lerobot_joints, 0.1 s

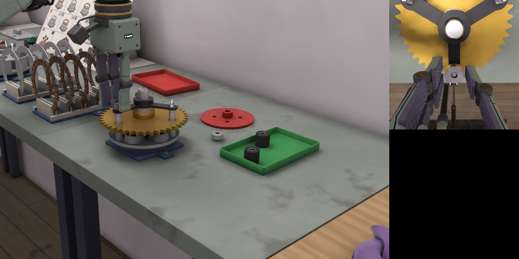R joints -16 104 68 124 66 100 80, 462 -273 111, 0 0 -100, -22 -97 0, 31. Torso joints 581. Base. Camera -193 -908 417, 76 53 -38, 58 -81 1
{"j1.pos": -16.3, "j2.pos": 104.3, "j3.pos": 67.7, "j4.pos": 123.7, "j5.pos": 65.5, "j6.pos": 99.6, "j7.pos": 80.5, "grip.pos": 26, "t1.pos": 581.1, "forward.pos": 0.0, "left.pos": 0.0, "turn_left.pos": 0.0}

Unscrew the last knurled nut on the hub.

{"j1.pos": -16.2, "j2.pos": 104.1, "j3.pos": 67.7, "j4.pos": 123.7, "j5.pos": 65.6, "j6.pos": 99.7, "j7.pos": 110.3, "grip.pos": 26, "t1.pos": 581.6, "forward.pos": 0.1, "left.pos": -0.1, "turn_left.pos": 0.0}
